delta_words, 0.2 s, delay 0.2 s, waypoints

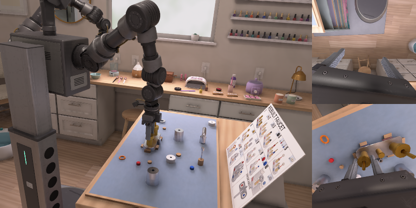R 4 540 995, -1 100 0, 30 0 95, 36. L -327 320 1624, 0 100 0, -90 0 44, 110. Base. Camera 619, 2 36 93, 100 -6 0

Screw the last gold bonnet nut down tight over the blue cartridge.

R down 1 tipaway 0 open 10 L right 0 B500500500
